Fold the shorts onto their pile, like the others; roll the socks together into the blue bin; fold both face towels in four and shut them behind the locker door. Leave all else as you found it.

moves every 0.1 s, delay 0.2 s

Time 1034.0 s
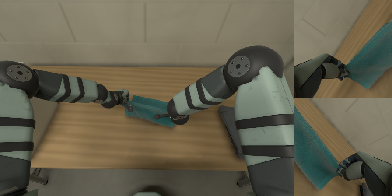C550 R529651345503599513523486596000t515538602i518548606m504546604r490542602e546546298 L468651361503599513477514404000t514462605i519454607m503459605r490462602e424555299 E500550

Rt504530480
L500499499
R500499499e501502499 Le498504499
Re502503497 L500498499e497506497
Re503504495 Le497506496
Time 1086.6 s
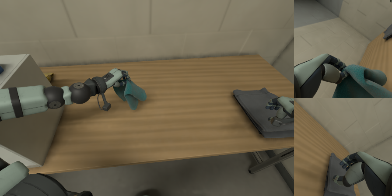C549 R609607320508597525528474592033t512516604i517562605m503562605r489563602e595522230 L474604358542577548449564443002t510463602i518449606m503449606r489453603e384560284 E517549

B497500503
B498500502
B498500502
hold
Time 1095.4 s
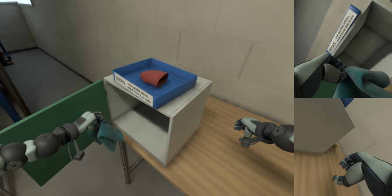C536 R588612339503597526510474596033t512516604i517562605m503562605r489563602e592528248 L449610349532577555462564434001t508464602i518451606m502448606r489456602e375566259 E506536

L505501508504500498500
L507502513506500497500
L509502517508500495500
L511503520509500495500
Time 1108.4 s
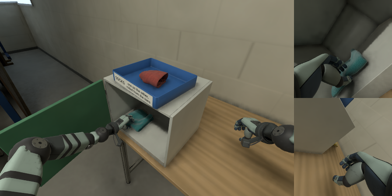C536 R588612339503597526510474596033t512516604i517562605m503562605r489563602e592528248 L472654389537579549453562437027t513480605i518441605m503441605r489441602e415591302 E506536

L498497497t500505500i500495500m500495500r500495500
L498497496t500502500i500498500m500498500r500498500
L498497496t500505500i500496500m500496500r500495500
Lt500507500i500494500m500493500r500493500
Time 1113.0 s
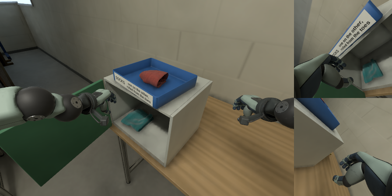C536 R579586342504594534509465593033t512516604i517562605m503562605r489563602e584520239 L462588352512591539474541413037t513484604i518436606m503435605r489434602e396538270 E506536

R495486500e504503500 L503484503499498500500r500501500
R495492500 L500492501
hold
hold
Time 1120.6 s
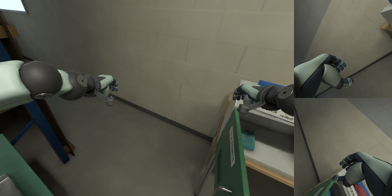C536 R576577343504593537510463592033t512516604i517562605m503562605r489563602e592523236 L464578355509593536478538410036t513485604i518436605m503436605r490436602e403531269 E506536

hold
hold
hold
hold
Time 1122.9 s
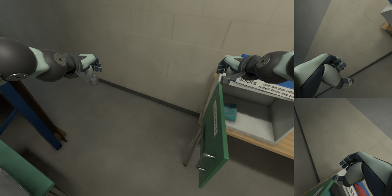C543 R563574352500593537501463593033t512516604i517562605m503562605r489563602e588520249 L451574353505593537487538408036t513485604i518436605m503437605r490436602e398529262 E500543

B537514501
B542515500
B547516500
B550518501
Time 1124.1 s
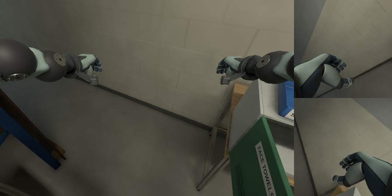C543 R563574351500593537501463593033t512516604i517562605m503562605r489563602e589520247 L451574352505593537487537408036t513485604i518436605m503437605r490436602e398528260 E500543

B536513500
B529510500
B523508500
B516505501
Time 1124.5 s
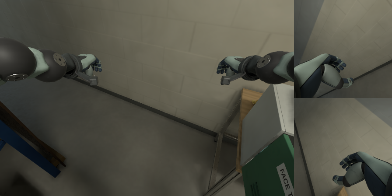C543 R563574351500593537501463593033t512516604i517562605m503562605r489563602e589520246 L451574352506593537487537408036t513485604i518436605m503437605r490436602e399528260 E500543

B508503500
B503501499
B506501496
B512501493
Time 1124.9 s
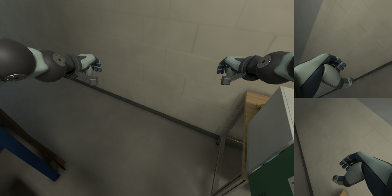C543 R563574351500593537501463593033t512516604i517562605m503562605r489563602e589520245 L451574351506593537487537408036t513485604i518436605m503437605r490436602e399528259 E500543

B519501489
B526501485
B532502482
B537502479
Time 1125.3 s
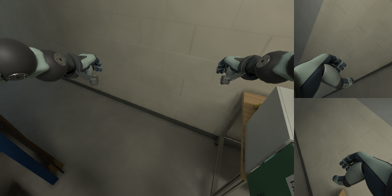C543 R563574352500593538501462593033t512516604i517562605m503562605r489563602e588520250 L451574353506593538487538408036t513485604i518436605m503437605r490436602e399529263 E500543

B542502476
B546502473
B549502471
B551502469
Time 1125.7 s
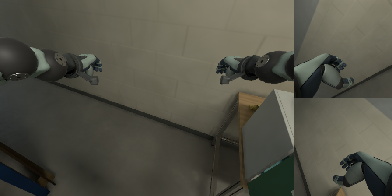C543 R563574352500593537501463593033t512516604i517562605m503562605r489563602e589520248 L451575353506593537487537408036t513485604i518436605m503437605r490436602e399529261 E500543

B554503468
B555503468
B556502468
B555502468
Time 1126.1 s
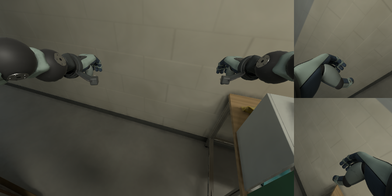C543 R563574352500593537501463593033t512516604i517562605m503562605r489563602e589520248 L451574352506593537487538408036t513485604i518436605m503437605r490436602e399529261 E500543

B553502468
B551502469
B549502471
B546503474
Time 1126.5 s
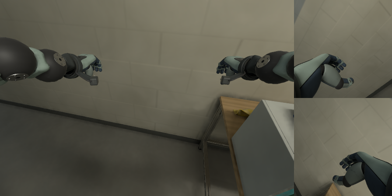C543 R563574351500593537501463593033t512516604i517562605m503562605r489563602e589520247 L451574352506593537487537408036t513485604i518436605m503437605r490436602e399528260 E500543

B541503476
B536502479
B531501482
B525501485
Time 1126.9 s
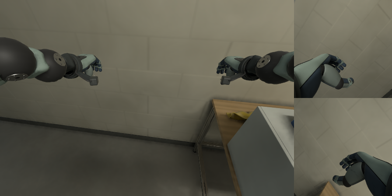C543 R563574351500593537501463593033t512516604i517562605m503562605r489563602e589520246 L451574352505593537487537408036t513485604i518436605m503437605r490436602e398528260 E500543

B519501488
B513501492
B506501497
B503501497
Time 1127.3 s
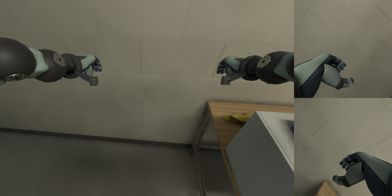C543 R563574351500593537501463593033t512516604i517562605m503562605r489563602e589520246 L451574351505593537487537408036t513485604i518436605m503437605r490436602e398528259 E500543

B505503491
B510505481
B515507472
B520510464
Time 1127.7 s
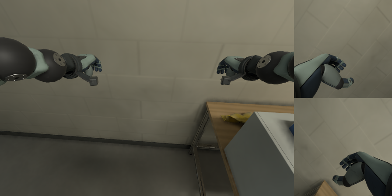C543 R563574351500593537501463593033t512516604i517562605m503562605r489563602e589520248 L451574352506593537487538408036t513485604i518436605m503437605r490436602e398528261 E500543

B525512457
B529514449
B533515442
B536516436
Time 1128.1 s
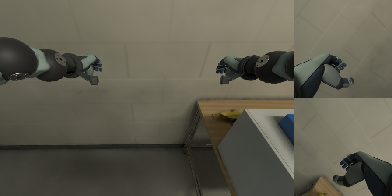C543 R563575352500593537501463593033t512516604i517562605m503562605r489563602e588520248 L451574353505593537487537408036t513485604i518436605m503437605r490436602e398529261 E500543

B539517431
B541518427
B543519423
B545519420
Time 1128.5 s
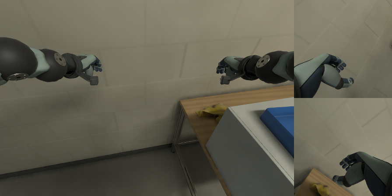C543 R563574352500593537501463593033t512516604i517562605m503562605r489563602e589520248 L451574353506593537487538408036t513485604i518436605m503437605r490436602e399529262 E500543

B546520419
B546520419
B546520418
B545519419
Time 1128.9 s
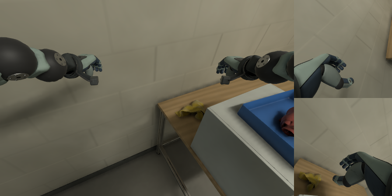C543 R563574352500593537501463593033t512516604i517562605m503562605r489563602e589520248 L451574352506593537487537408036t513485604i518436605m503437605r490436602e399528261 E500543

B544519422
B542519426
B540518429
B537516434
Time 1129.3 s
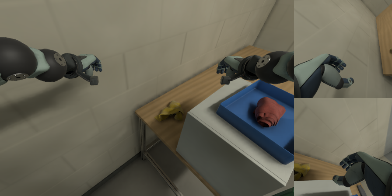C543 R563574352500593537501463593033t512516604i517562605m503562605r489563602e589520247 L451574352506593537487537408036t513485604i518436605m503437605r490436602e399528261 E500543

B534515440
B530514447
B526512453
B521510461
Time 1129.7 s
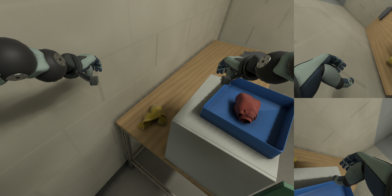C543 R563574351500593537501463593033t512516604i517562605m503562605r489563602e589520247 L451574352506593537487537408036t513485604i518436605m503437605r490436602e399528260 E500543

B517508469
B512506478
B507504487
hold
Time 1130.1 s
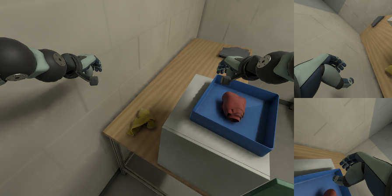C543 R563574351500593537501463593033t512516604i517562605m503562605r489563602e589520246 L451574352505593537487537408036t513485604i518436605m503437605r490436602e398528260 E500543

hold
hold
hold
hold
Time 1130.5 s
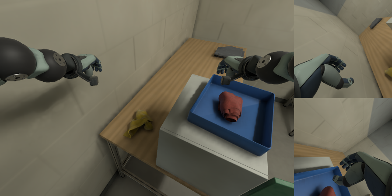C543 R563574351500593537501463593033t512516604i517562605m503562605r489563602e589520247 L451574352505593537487538408036t513485604i518436605m503437605r490436602e398528260 E500543

L500501500
L500506499
L501512498499500500500i500501500
L503519498498500500500
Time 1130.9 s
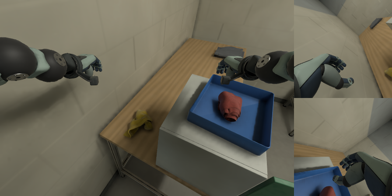C543 R563574352500593537501463593033t512516604i517562605m503562605r489563602e589520247 L451574352505593537487537408036t513485604i518436605m503437605r490436602e398528261 E500543

L504526498497500501500t500499500m500501500r500501500
L505532499497500501500t500496500i500501500
L505535500496499500500t500499500
L505536500496499500500t500495499i500503500m500501500
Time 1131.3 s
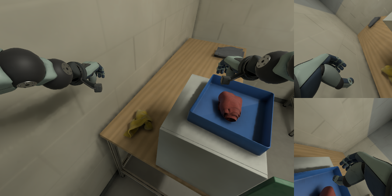C543 R563574352500593537501463593033t512516604i517562605m503562605r489563602e589520247 L452583352505594534487535407036t513485604i518437605m503437605r490436602e399530264 E500543

L505536500497500501500t500501500i500501500r500501500
L505536500497500501500t500501500
L505535500496500500500t500501500r500501500
L505535501496500500500e506515520
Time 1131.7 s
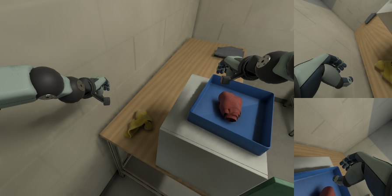C543 R563574352500593537501463593033t512516604i517562605m503562605r489563602e589520247 L454598352504596529487530405030t513481604i518439605m504438605r490437602e402533270 E500543

L504536502497500501500e506517521
L504536502497501501500
L505535502497501500500t500501500
L505535502497501500500t500496500i500502500m500501500
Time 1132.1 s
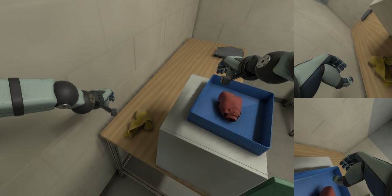C543 R563574352500593537501463593033t512516604i517562605m503562605r489563602e589520247 L456615353503597524487524404032t513482604i518438605m504438605r490438602e404539279 E500543

L505535503497502500500t500500501i500501500r500501500
L505535504497502501500t500496500i500502500m500501500
L505535504497502501500t500501500i500499500m500499500
L506535504497502500500m500500501
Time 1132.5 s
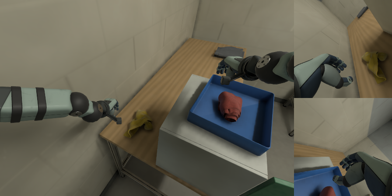C543 R563574351500593537501463593033t512516604i517562605m503562605r489563602e589520247 L459630354503598519485519403029t513481604i518440605m504439605r490438602e408546286 E500543

L505534505497502500500i500499500m500501500
L504532505497501501500m500501500e509524513
L504528504497501500500
L504522503498501500500
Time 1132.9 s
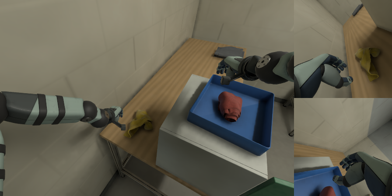C543 R563574351500593537501463593033t512516604i517562605m503562605r489563602e589520247 L461646356502599514482514403030t513481604i518439605m504439606r490439602e412555293 E500543

L502515502499501500500
L501508500
hold
hold
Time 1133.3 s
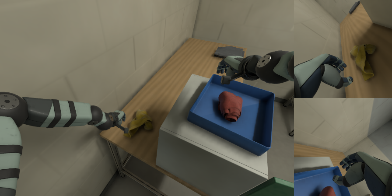C543 R563574351500593537501463593033t512516604i517562605m503562605r489563602e588520247 L463656358502599510480510403030t513482604i518439605m504439605r490439602e415562297 E500543

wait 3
L499499499
hold
L499499499
hold
hold
L499506499500501500500i500501500
L499514499499502500500r500501500
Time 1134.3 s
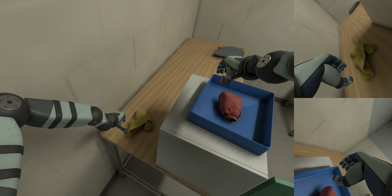C543 R563574351500593537501463593033t512516604i517562605m503562605r489563602e589520247 L462657358502599510480510403030t513482604i518439605m504439605r490439602e416562297 E500543

L499523499498503501500
L499528500499505501500m500501500
L498532499498506500500t500496500i500501500
L498532499498506500500t500499500
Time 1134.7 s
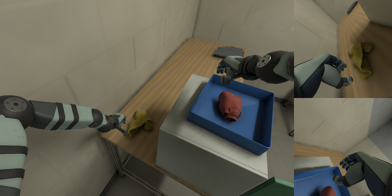C543 R563574351500593537501463593033t512516604i517562605m503562605r489563602e589520247 L462662358502600509477509403030t513482604i518440605m504439605r490439602e417566298 E500543

L499529499498505501500t500497500i500501500m500501500
L499525499499505501500t500501500
R500499498 L500523500
L500521500
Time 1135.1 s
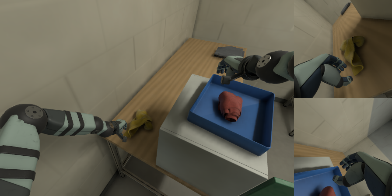C543 R563574351500593537501463593033t512516604i517562605m503562605r489563602e589520247 L462676358501600505469506405027t513480604i518441605m504440605r490440602e419575300 E500543

L500518500
L500515501m500499500
L501510503
L501506503
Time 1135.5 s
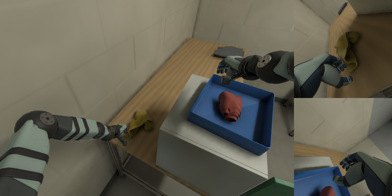C543 R563574351500593537501463593033t512516604i517562605m503562605r489563602e588520247 L462686358501600505467505406027t513481604i518441605m504441605r490440602e422583301 E500543

L502503505
L503501507
L502501506
L501502502
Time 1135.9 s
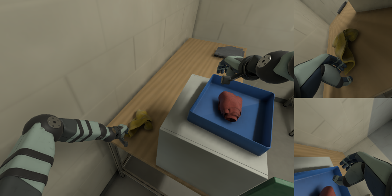C543 R563574351500593537501463593033t512516604i517562605m503562605r489563602e589520247 L462689360501600505467505406028t513481604i518441605m504440605r490440602e424587301 E500543

L500503500
L500504499
L500503499
L500502499
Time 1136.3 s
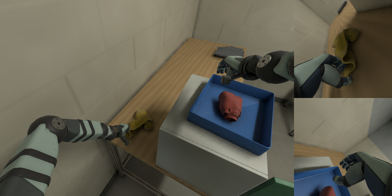C543 R563574351500593537501463593033t512516604i517562605m503562605r489563602e588520247 L463691362501600505467505406028t513481604i518441605m504440605r490440602e426588302 E500543

hold
L499500499i500499500
hold
hold
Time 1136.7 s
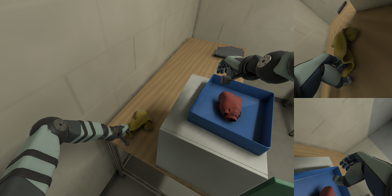C543 R563574351500593537501463593033t512516604i517562605m503562605r489563602e588520247 L463692363501600505467505406027t513481604i518441605m504440605r490440602e426589302 E500543

Li500499501
hold
hold
L499501499m499501500
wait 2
Li500498500
L500502499
Lm501500501
L499503498
hold
L499504498499500500500m500499500
hold
Li500498500
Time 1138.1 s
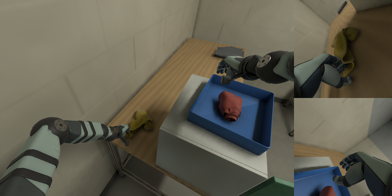C543 R563574352500593537501463593033t512516604i517562605m503562605r489563602e588520247 L463692363502600505467506406027t513481604i518441605m504441606r490440602e426590302 E500543

Lm500499500
Lt500501501
Lt500500501i500501500m500501500r500502500
Lt500497500r500505500
Lt501486496i500508498m500505499r500506500
Lt502475492i500514497m500508498r500505500
Lt502478493r500503500
Lt503479490i499514495m500508497r500503500
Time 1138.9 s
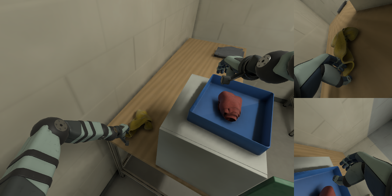C543 R563574352500593537501463593033t512516604i517562605m503562605r489563602e588520247 L463692363502600505467505406011t513469602i518446604m503445604r490445602e426590302 E500543

Lt502485493i499513496m500506499r500504500
Lt501493497i499509497r500504500
Lt501498500i500508498m500501501r500503500
Lt501498500i500509498m500502500r500504500
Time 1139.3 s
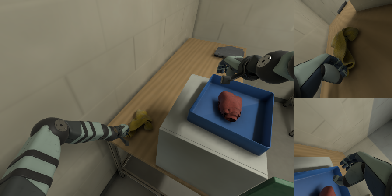C543 R563574351500593537501463593033t512516604i517562605m503562605r489563602e588520247 L463692363502600505467506406000t513457598i517450604m503452602r490449602e426590302 E500543

Lt499516507i501496503m500496503r500498500
Lt500514506i500495502m500497503r500499500
Lt500512505i500496501m500496502r500499500
Lt500504502i500499501m500499501r500502500
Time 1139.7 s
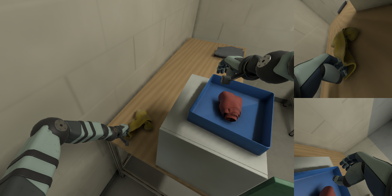C543 R563574351500593537501463593033t512516604i517562605m503562605r489563602e588520247 L463692363502600505467506406000t513463601i518453604m503452604r490451602e426590302 E500543

Lt500499500i500501500m500500501r500504500
Lt502485494i500509497m500504499r500504500
L499504498t504473485i499516492m500508496r500504500
Lt505472483i499517492m500509496
Lt505477485i499516492
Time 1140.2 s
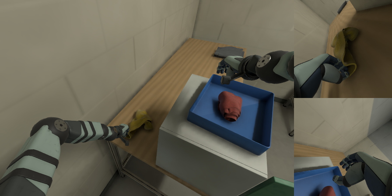C543 R563574352500593537501463593033t512516604i517562605m503562605r489563602e588520247 L463692363502600505467506406000t513464602i518453604m503452605r490453602e426590302 E500543

Lm501507497r500501500
Li499516492m501508497r500501500
Lt501510505i500497502m501500502r500503500
Lt501507505i500499502m501502502r500505500
